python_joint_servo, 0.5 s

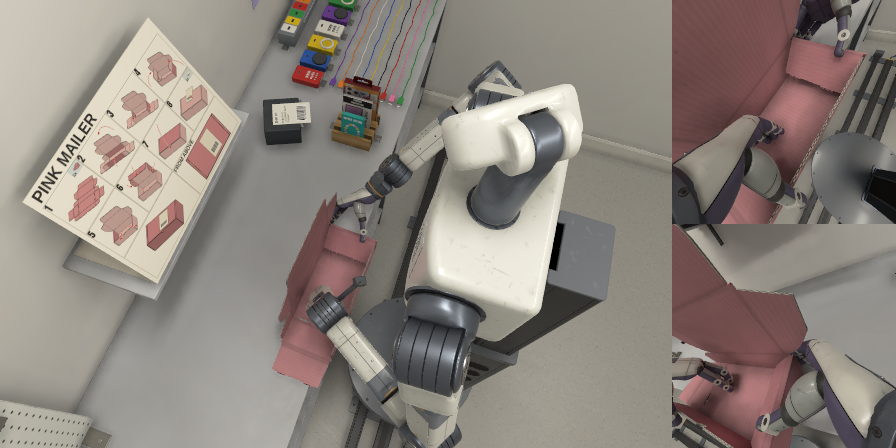R joints -5 55 -54 100 -11 6 119, 316 -139 821, -11 85 -51, 98 1 -19, 96, tips 21 -9 123, 21 104 124, 4 106 125, -12 107 121, -28 105 102. L joints -16 14 -29 113 17 -75 2, 262 59 799, -41 -2 -91, -77 54 33, 95, tips 15 8 124, 21 -102 125, 4 -103 125, -12 -101 122, -27 -101 104. Torso joints 842. Base. Camera 164 411 2122, 13 -40 -91, -94 -33 1
right.servo_j([-0.088, 0.953, -0.941, 1.749, -0.198, 0.113, 2.070])
right.gripper.move(0.096)
right.move_thumb(0.021, -0.009, 0.123)
right.move_index(0.021, 0.104, 0.124)
right.move_middle(0.004, 0.106, 0.125)
right.move_ring(-0.012, 0.107, 0.121)
right.move_little(-0.028, 0.105, 0.102)
left.servo_j([-0.283, 0.242, -0.498, 1.966, 0.296, -1.301, 0.033])
left.gripper.move(0.095)
left.move_thumb(0.015, 0.008, 0.124)
left.move_index(0.021, -0.102, 0.125)
left.move_middle(0.004, -0.103, 0.125)
left.move_ring(-0.012, -0.101, 0.122)
left.move_little(-0.027, -0.101, 0.104)
torso.move(0.842)
base.move(0.000, 0.000, 0.000)

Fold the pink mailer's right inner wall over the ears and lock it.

right.servo_j([-0.145, 0.936, -0.877, 1.767, -0.195, 0.057, 2.051])
right.gripper.move(0.083)
right.move_thumb(0.009, -0.006, 0.123)
right.move_index(0.021, 0.093, 0.127)
right.move_middle(0.004, 0.105, 0.125)
right.move_ring(-0.013, 0.106, 0.122)
right.move_little(-0.028, 0.104, 0.102)
left.servo_j([-0.272, 0.239, -0.498, 1.940, 0.311, -1.319, 0.029])
left.gripper.move(0.091)
left.move_thumb(0.014, 0.004, 0.124)
left.move_middle(0.005, -0.101, 0.126)
left.move_ring(-0.013, -0.107, 0.121)
left.move_little(-0.028, -0.102, 0.103)
torso.move(0.841)
